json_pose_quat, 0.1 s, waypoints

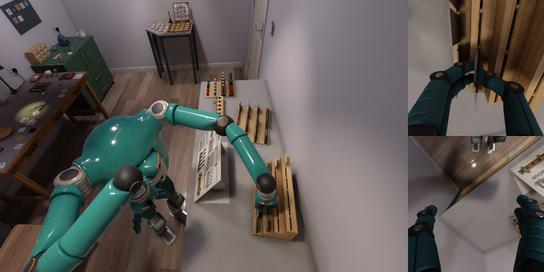R 352 -119 366, 0 0 -100, 0 100 0, 126, tips 0 -75 146, 12 74 147, -12 74 147. L 642 223 121, 12 7 -99, 88 46 14, 0, tips 0 7 144, 12 -7 146, -12 -7 146. Base. Camera 686 -172 1041, -45 48 -76, 79 61 -8
{"right": {"position": [0.352, -0.119, 0.366], "rotation": [0.001, 0.001, 1.000, 0.001], "gripper": 0.126, "thumb": [0.000, -0.075, 0.146], "index": [0.012, 0.074, 0.147], "middle": [-0.012, 0.074, 0.147]}, "left": {"position": [0.642, 0.223, 0.121], "rotation": [0.034, 0.517, 0.853, 0.063], "gripper": 0.000, "thumb": [0.000, 0.007, 0.144], "index": [0.012, -0.007, 0.146], "middle": [-0.012, -0.007, 0.146]}, "base": [0.000, 0.000, 0.000]}

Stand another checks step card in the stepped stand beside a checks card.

{"left": {"position": [0.645, 0.223, 0.120], "rotation": [0.037, 0.517, 0.852, 0.067], "thumb": [0.000, -0.017, 0.130], "index": [0.012, 0.017, 0.132], "middle": [-0.012, 0.015, 0.134]}}
